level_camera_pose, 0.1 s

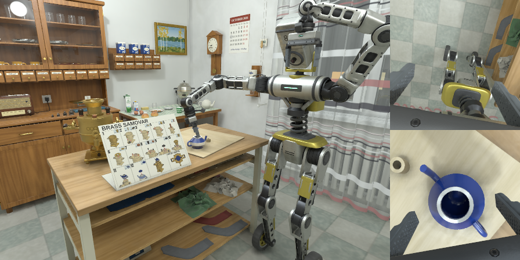R 7 417 1424, 29 96 4, 15 0 -99, 110. L 439 -4 993, 0 100 0, -61 0 79, 110. Base. Camera 524, 0 27 96, 100 1 0
R502604606529596504515500401110 L610499498500600500439500579110 B500500500

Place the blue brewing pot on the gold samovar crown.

R503610606529596504515500401110
